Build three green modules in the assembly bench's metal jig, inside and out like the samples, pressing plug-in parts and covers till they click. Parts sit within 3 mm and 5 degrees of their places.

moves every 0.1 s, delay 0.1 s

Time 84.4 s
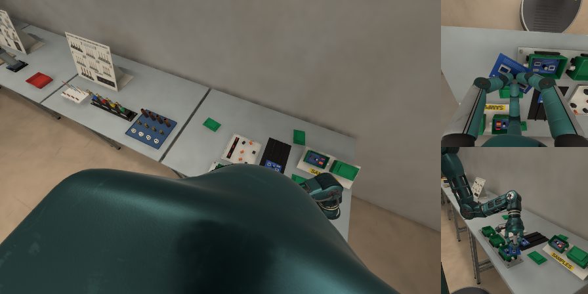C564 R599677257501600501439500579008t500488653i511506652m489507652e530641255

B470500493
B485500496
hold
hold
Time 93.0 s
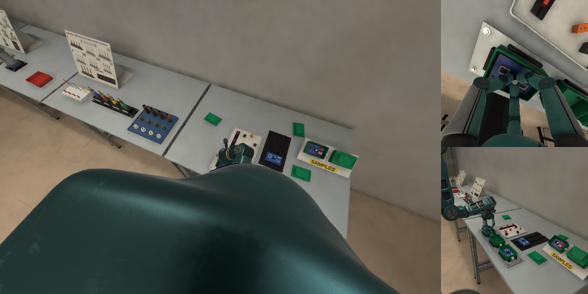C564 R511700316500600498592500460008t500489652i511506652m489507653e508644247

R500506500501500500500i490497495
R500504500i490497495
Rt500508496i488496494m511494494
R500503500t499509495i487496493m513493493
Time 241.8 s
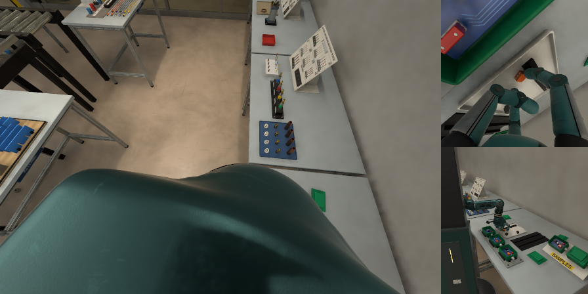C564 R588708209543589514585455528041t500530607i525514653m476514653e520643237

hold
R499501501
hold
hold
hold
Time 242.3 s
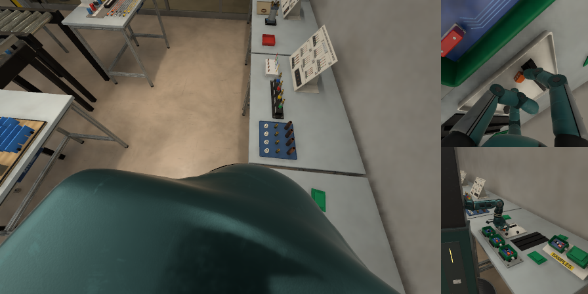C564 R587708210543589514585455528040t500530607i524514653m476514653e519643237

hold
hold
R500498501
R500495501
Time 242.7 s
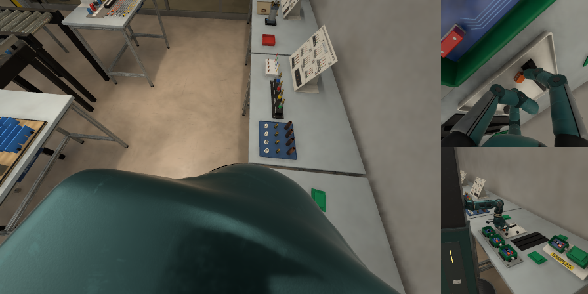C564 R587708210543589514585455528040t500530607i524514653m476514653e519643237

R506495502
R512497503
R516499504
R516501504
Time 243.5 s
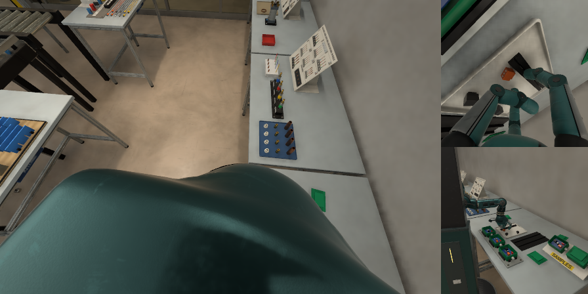C564 R594708212543589514585455528040t500530607i524514653m476514653e524642236

R498502506
R498501508
R498500508
R498498506
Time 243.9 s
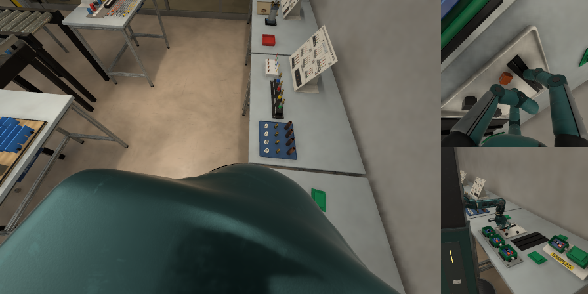C564 R594708215543589514585455528040t500530607i523513652m476514653e523642237

R497495502
R496493498
R491495494
R487498492
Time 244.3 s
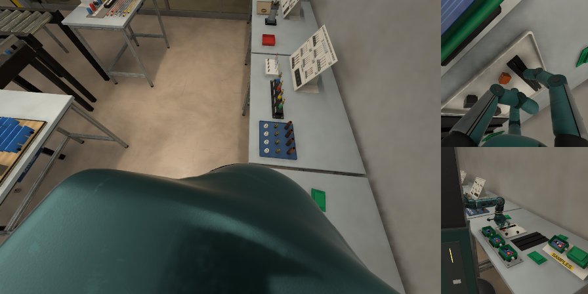C564 R592706215543589514585455528040t500530607i524514653m476514653e522642237

R486500492
R488500493
R493500496
hold
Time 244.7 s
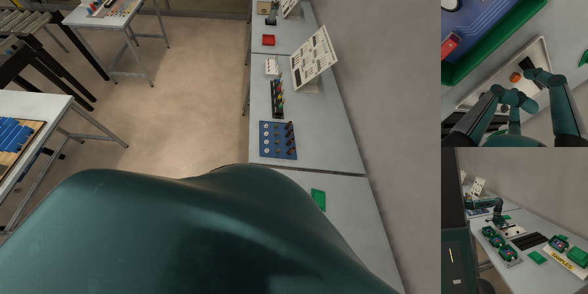C564 R587706212543589514585455528040t500530607i524514653m476514653e518643238

hold
hold
hold
hold
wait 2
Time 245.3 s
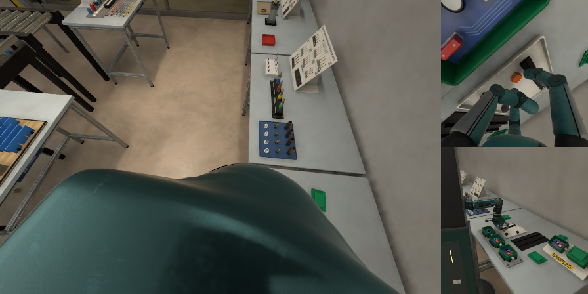C564 R587706212543589514585455528040t500530607i524514653m476514653e518643238

R500502497500501500500
R500504495
R501506495500501500500
R501506498
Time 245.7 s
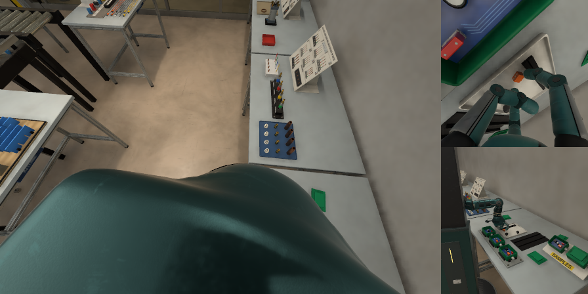C564 R587707211543589514585455527040t500530607i524514653m476514653e518643238

R501503498
R501501497
R501500495
R501500494
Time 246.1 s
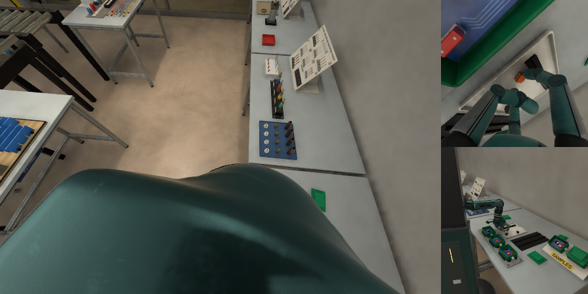C564 R587708209543589514585455527040t500530607i524514653m476514653e519643237

R502500494
R502500494
hold
hold
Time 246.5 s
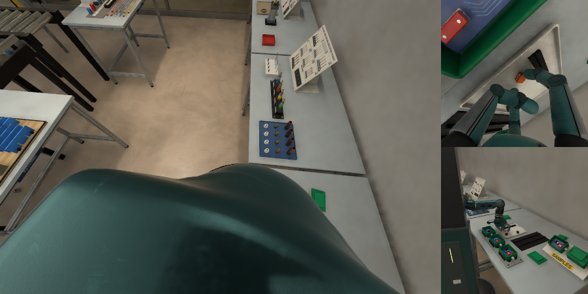C564 R588708207543589514585455527040t500530607i524514653m476514653e521642236

R499500502
R499500504
R499501505
R499502504
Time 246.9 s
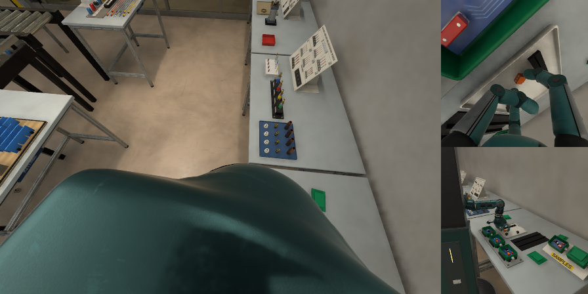C564 R588708208543589514585455527040t500530607i524514653m476514653e520642236

R499502502
R499503501
hold
hold
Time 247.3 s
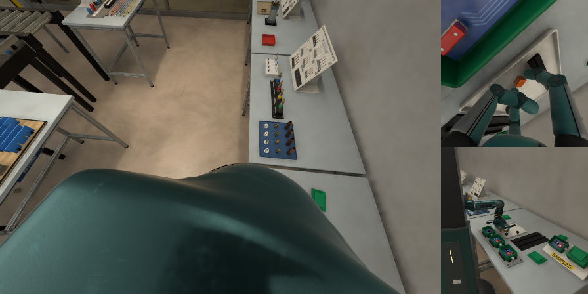C564 R587709209543589514585455527040t500530607i524514653m476514653e520643237

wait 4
R501500500500499500500
R501500500500497499500
R502499499500495499500
R502499499500495499500t500500499
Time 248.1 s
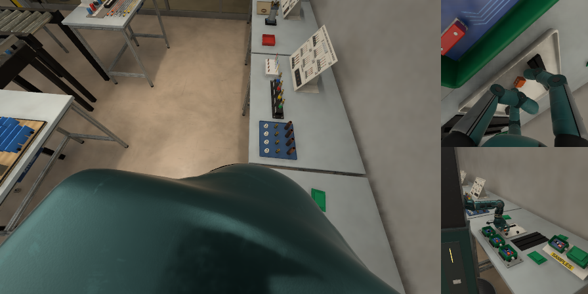C564 R588709209543589514584454528040t500530607i524514653m476514653e520643237

R502499499500496499500
R502500500501497499500
hold
R500500500500499500500t500500501
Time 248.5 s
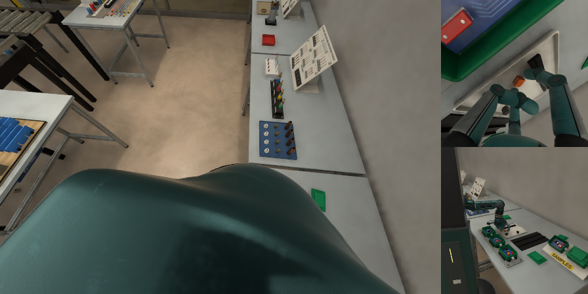C564 R588709209543588518582453533040t500530606i524514653m476514653e520642236

hold
hold
Rt500500499i498499500m502499500
hold
hold
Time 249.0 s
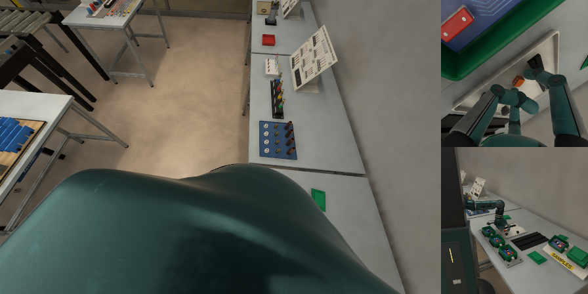C564 R588709209543588518582453534039t500530606i523513653m477513653e520642236

Rt500500501i498499501m502499501
hold
Ri498499501m502499501
hold
Rt500500499i498499500m502499500
Rt500499499i498499500m502499500
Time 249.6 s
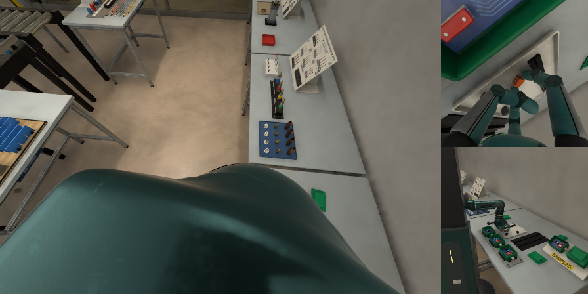C564 R588709209543588518582453534034t500530606i520512654m480512654e520642236

hold
Ri498499500m502499500
Ri498499500
Rm499501499
Ri498499500m502499500
R500500500t500500499
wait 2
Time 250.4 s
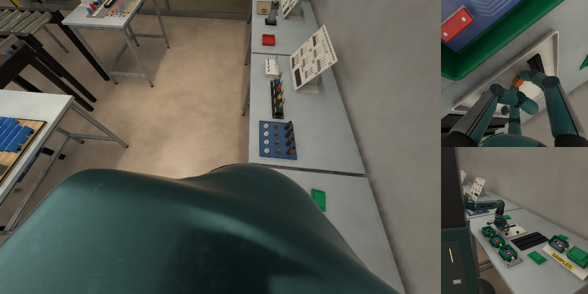C564 R588709209543588518582453534030t500529605i518510654m482510654e520642236

Rt500501501
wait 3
Rt500500499i498499500
hold
hold
R500497500t500500501i499499500m501499500
R500492500
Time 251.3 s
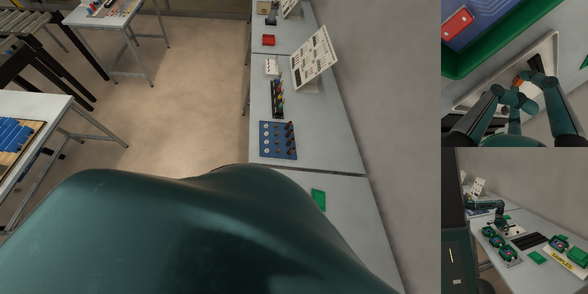C564 R588709209543588518582453534030t500530605i517510654m482510654e520642236

R501484500m502499500
R500479501
R501480503497497500500t500500499
R502484505493494500500
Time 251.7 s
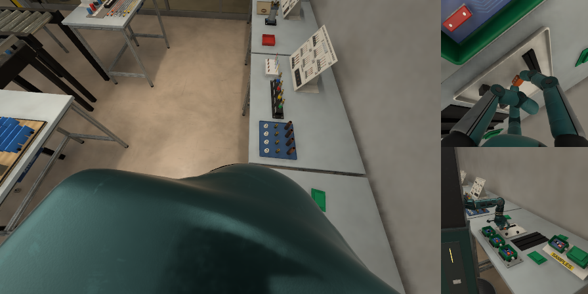C564 R588703209543588518582453534030t500530606i517510655m482510655e520642236

R503490509488489501500
R504496512484485501500t500500501i498499500
R505499513482483501500
R505500513481483500500
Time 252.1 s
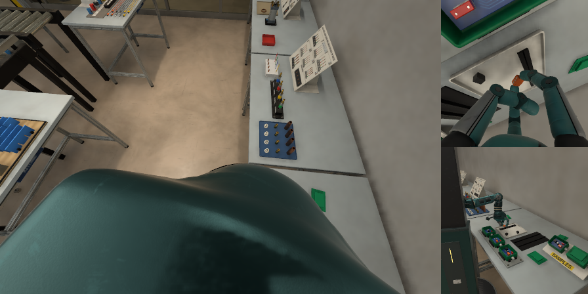C564 R590699212540591510576461552030t500530606i517510655m483510655e518643239

R505500513481483500500
R505500513482483500500
R505500513482483501500
R505499514481483501500
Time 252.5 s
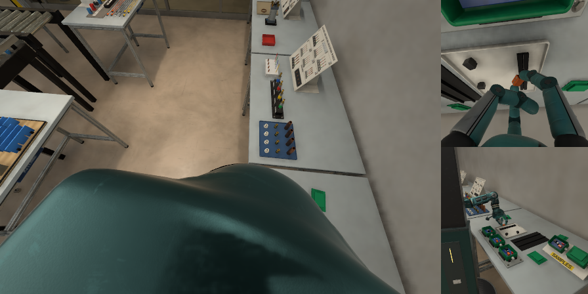C564 R592698217539592495560479578030t500530607i517510655m482510655e514643242

R505499514481483500500
R504500514482483500500
R504500514482483501500
R505499514481483501500
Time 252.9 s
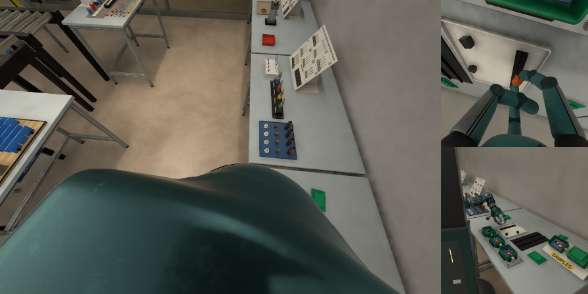C564 R594698222541589480538503592030t500530607i517510655m482510655e511644244

R505500514481483500500
R504500514482483500500
R504500515482483500500
R504500515482483501500
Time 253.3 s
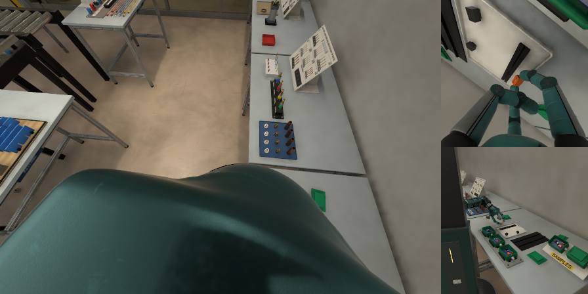C564 R596698228547582467515530594030t500530607i517510655m482510655e509644244

R504500515482483501500
R504500514481483501500
R505500514481483500500
R505500514482483500500
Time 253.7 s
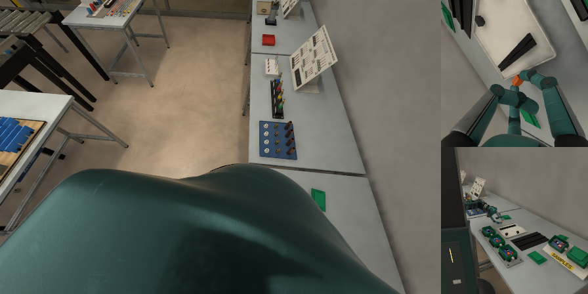C564 R598697234555572458492554584030t500530607i517510655m482510655e509644244

R504500515482483501500
R503501514481483501500
R503501515481483501500
R504501514482483500500
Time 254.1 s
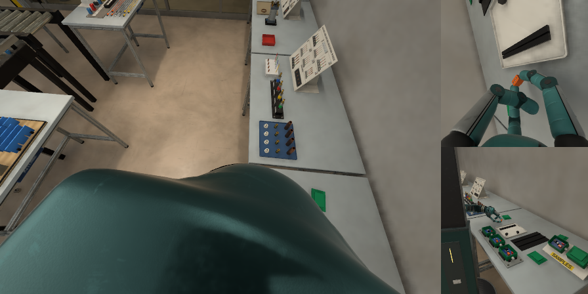C564 R600697240565561455473574561030t500530607i517510655m482510655e509644245

R504501514482483500500
R503502513483484501500
R502506511487487501500
R502510507491491501500
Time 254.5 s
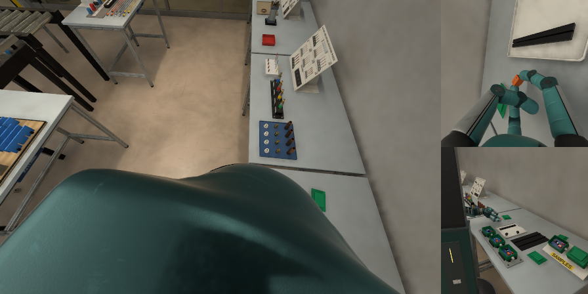C564 R602697246575550457461586532030t500530607i517510655m482510655e509644245

R501514503
R500515500
R500513500
R500509500
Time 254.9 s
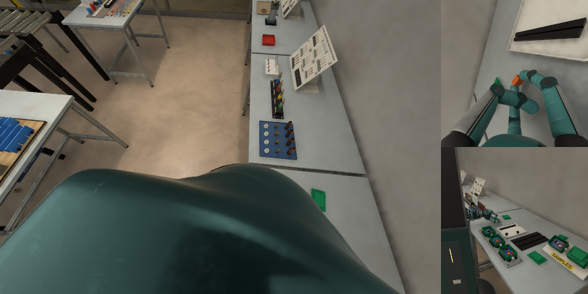C564 R602702247578547459458588522030t500530607i517510655m482510655e513644248

hold
hold
hold
hold
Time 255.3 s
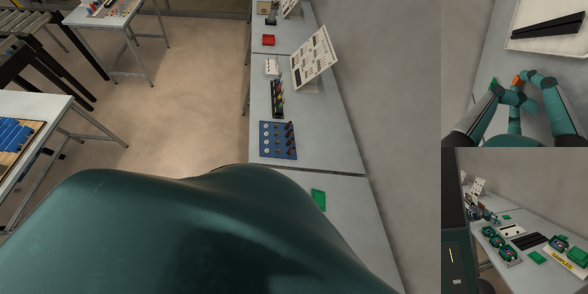C564 R602705247578547459458588522030t500530607i517510655m482510655e515643249

hold
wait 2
R500502500499500499500
R500504500499500498500
R500505501499500498500
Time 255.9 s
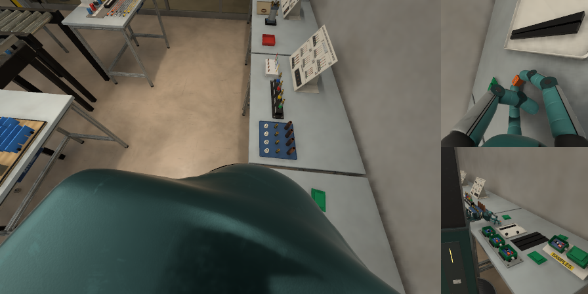C564 R602705247578547459459588521030t500530607i517510655m482510655e515643250

R500505501499500498500
R500504501
hold
hold
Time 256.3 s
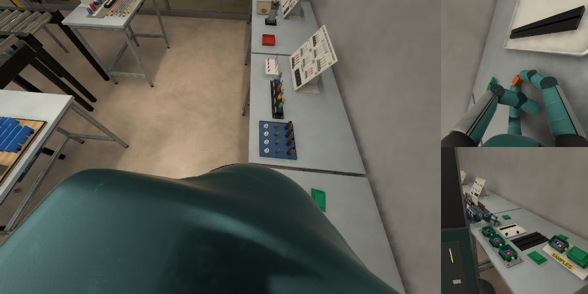C564 R602707248580544458461590520030t500530607i517510655m482510655e520642254

hold
R500501499
hold
hold
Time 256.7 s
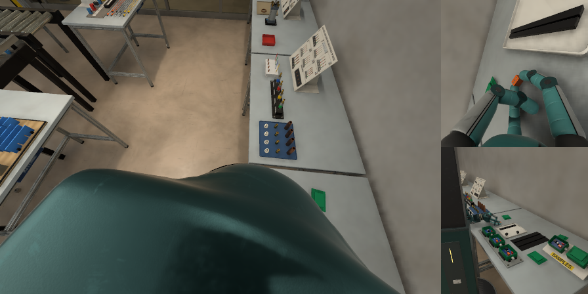C564 R602707248580544458461590520030t500530607i517510655m482510655e521642254

Ri502501500m498501500
hold
hold
Ri502501500
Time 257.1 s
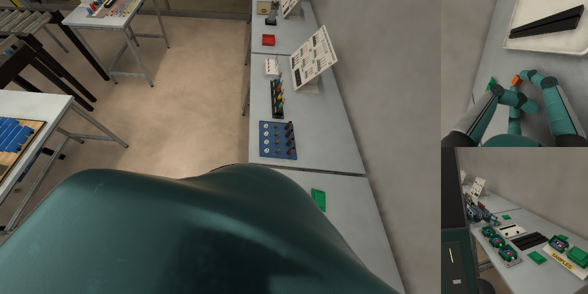C564 R602707247580544458461590520031t500530607i518510655m481511655e521642254

Ri502501500m498501500
hold
Ri502501500m498501500
Ri502501500m498501500
hold
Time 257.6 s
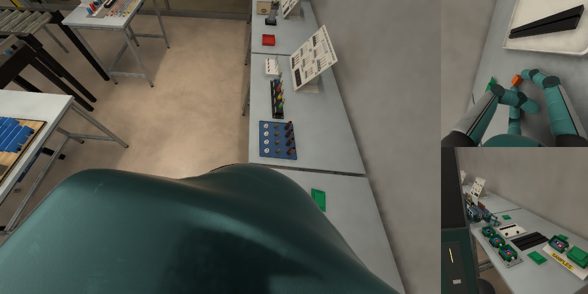C564 R602707248580544458461590520035t500530607i521512655m479512655e521642254

Ri502501500m498501500
hold
Rt500499499
Ri502501500m498501500
R499497501
R498493502
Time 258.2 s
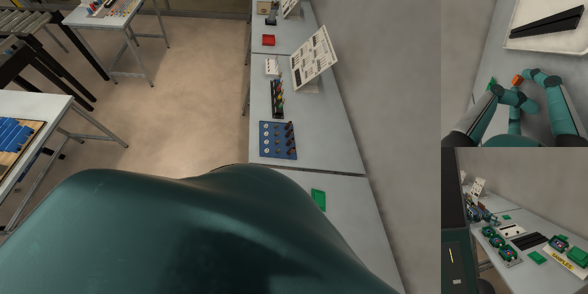C564 R602707248580544458461590520037t500529606i522513655m478513655e521642254

R496487502t500500501i502501500m498501500
R494481502m499501499
R494476502
R496471502t500500499i500500499m501500499
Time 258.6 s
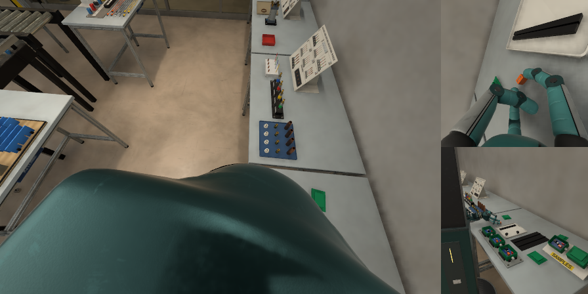C564 R601702248579544458461590520040t500529606i524514655m476514654e513643249

R499466501i500500499m502499499
R500463500m502499499
R500462500i499500499
R500464500t500500501
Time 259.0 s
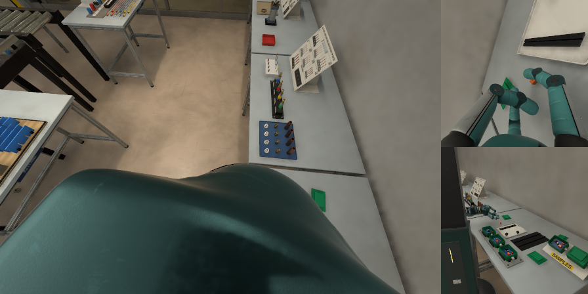C564 R600689249579545458460590521039t500529605i524514654m477513653e504644241

R500471500i499499499
R500481500i499499499
R500491500t500500499
R500497500
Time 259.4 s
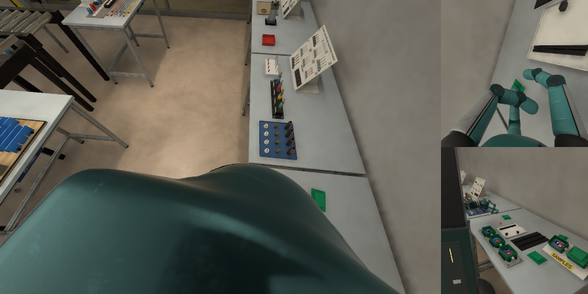C564 R600677249579544458461590520037t500529606i523513653m478513653e500643237

hold
Rt500500501
R501500500t500488522i496497500m505497500
R503500501501503499500t500451545i499499500m501499500
R507500501502507497500t500458539
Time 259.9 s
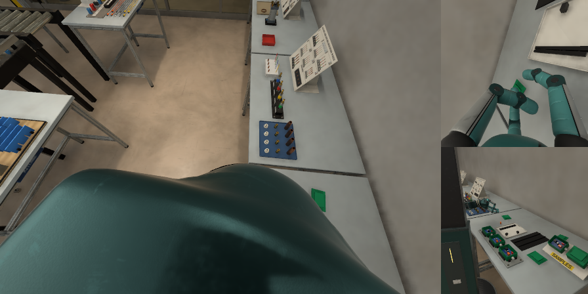C564 R600676249580544458461590520035t500527610i522512653m478512653e499643237

R514500502505514495500t500466523
R520500503508521492500t500483507
R523499504512525489500t500490503
R524499503514525487500
